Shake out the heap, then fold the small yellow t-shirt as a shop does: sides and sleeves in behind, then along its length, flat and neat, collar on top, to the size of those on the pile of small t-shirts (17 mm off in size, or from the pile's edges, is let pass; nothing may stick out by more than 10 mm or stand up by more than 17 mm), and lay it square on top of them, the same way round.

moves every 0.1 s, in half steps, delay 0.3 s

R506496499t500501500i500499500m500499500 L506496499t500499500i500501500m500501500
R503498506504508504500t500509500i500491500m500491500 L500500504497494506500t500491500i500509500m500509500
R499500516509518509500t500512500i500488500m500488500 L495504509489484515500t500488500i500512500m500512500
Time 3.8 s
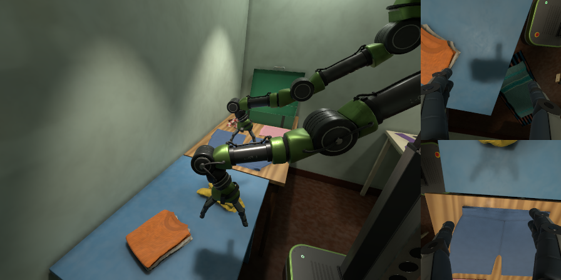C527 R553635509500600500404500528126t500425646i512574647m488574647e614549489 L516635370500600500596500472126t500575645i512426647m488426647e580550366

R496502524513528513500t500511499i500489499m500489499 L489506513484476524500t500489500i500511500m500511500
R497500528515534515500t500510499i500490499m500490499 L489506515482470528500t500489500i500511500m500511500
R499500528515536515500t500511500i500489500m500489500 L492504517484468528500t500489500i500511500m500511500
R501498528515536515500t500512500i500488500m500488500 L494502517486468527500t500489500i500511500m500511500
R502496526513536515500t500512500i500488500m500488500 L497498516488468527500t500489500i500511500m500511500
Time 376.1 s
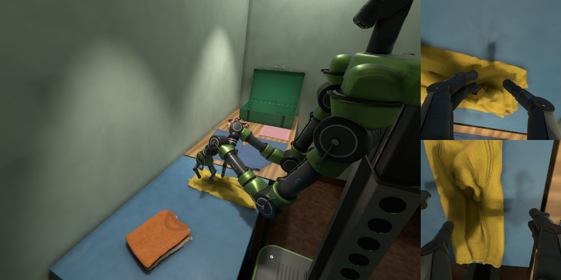C527 R529662481493600493538509592126t500425645i512573647m488574647e613641469 L497663461500600500404500529045t500531645i512469646m488470647e564635391

R539502482505500497500 L518504529500488500500
R540502480505500495500 L517504527500488500500
R538502480505500495500 L517504525500488500500
R539502482505500495500 L513506519500486500500
R537502482505502497500 L513508517500488500500
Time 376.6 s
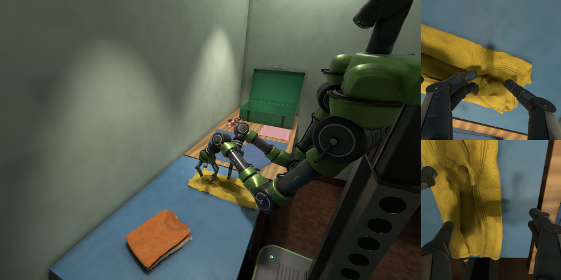C527 R538663477497600496539505592126t500425645i512573647m488574647e620642466 L501664467500600500402500520048t500533646i512468646m488468646e564634395

R537502482503502497500 L510508514502490500500
R534502481 L509512510502492500500
R534504479 L508514508
R532504480500502500500 L506518507500496500500
R528504481 L505518505
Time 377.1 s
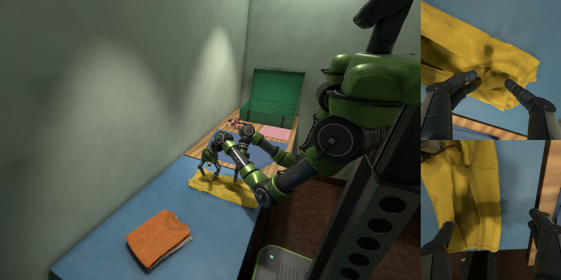C527 R546664474500600500540500592126t500425645i512573647m488574647e627643463 L503666472500600500401500510048t500533646i512468646m488468646e565632399

R523502484 L503518503500496500500
R517500487 L502516501
R514502490 L502516500
R510502491 L501514498
R509500494 L501514498
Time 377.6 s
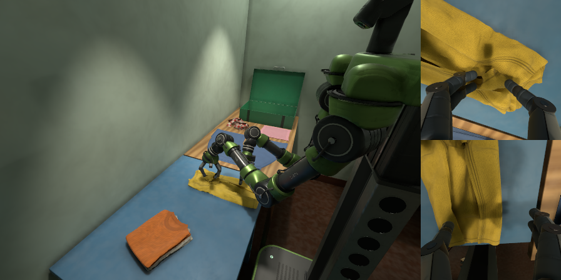C527 R553665470500600500541500591126t500425645i512573647m488574647e635644460 L505670474501600500400501507048t500533646i512468646m488468646e565632400

R509500494 L501514498
R507500494 L501514498
R505500495 L501512498
L500510498
R503500497 L500506498
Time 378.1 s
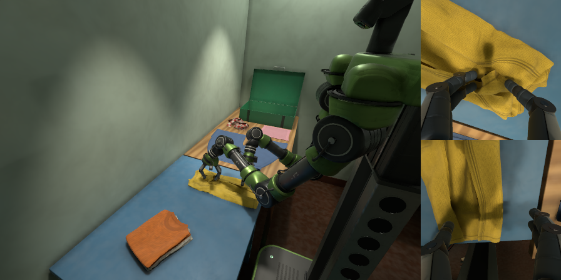C527 R555665468500600500541500591126t500425645i512573647m488574647e637644459 L505673474501600500400501506048t500533646i512468646m488468646e565632399

hold
L502500500
hold
hold
L501498498500500502500t500495500i500505500m500505500
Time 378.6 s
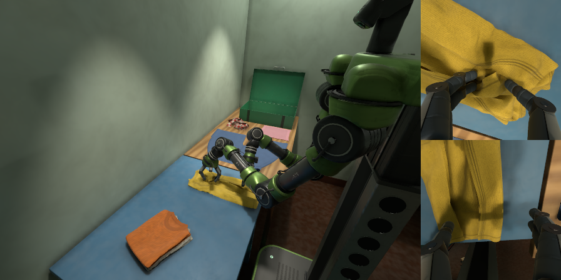C527 R555665468500600500541500591126t500425645i512573647m488574647e638644459 L505675474501600500400501506048t500533646i512468646m488468646e565632399

hold
L501500496t500495500i500505500
Lt500495500i500505500m500504500
L500500498t500495500i500505500m500504500
L500500498t500495500i500505500m500504500
Lt500495500i500505500m500504500
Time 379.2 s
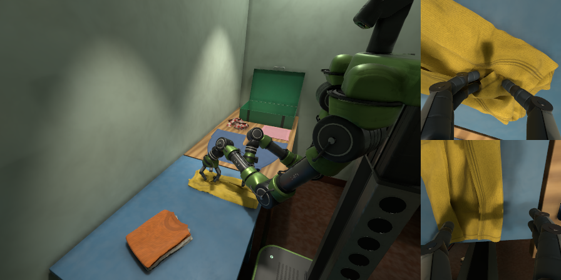C527 R555665468500600500541500591126t500425645i512573647m488574647e638644459 L505676474500600500400500506039t500528646i512473646m488472646e566632399

Lt500495500i500505500m500504500
Lt500495500i500505500m500504500
Lt500495500i500505500m500504500
Lt500495500i500505500m500504500
Lt500495500i500505500m500504500
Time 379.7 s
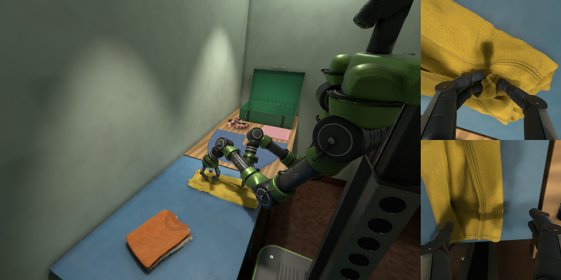C527 R555665468500600500541500591126t500425645i512573647m488574647e638644459 L504676473500600500400500506024t500520646i512481646m488478646e566633398

L499498496t500495500i500505500m500504500
Lt500495500i500505500m500504500
Lt500494500i500505500m500504500
Lt500494500i500505500m500504500
Lt500494500i500505500m500505500
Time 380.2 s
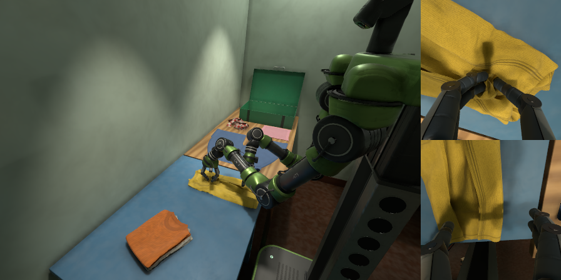C527 R555665468500600500541500591126t500425645i512573647m488574647e638644459 L504676473500600500400500506010t500513646i512488647m488484646e566633398

Lt500494500i500505500m500505500
Lt500494500i500506500m500505500
Li500506500m500506500
Lt500496499m500507499
Lm500508499
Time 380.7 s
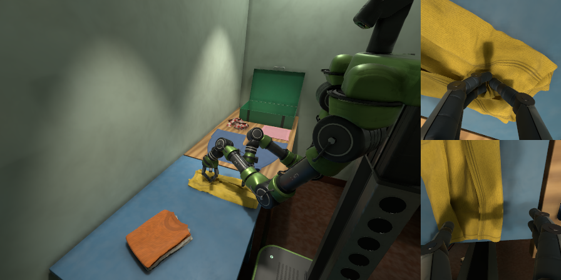C527 R555665468500600500541500591126t500425645i512573647m488574647e638644459 L504676473500600500400500506000t500505646i512494647m488489647e566633398

Lm500509498
Lt500491496i500507497m500508497
Lt500480489i500516492m500516492
Lt500471481i500523487m500523487
Lt500470479i500523486m500525486
Lt500471480
Lt500472481
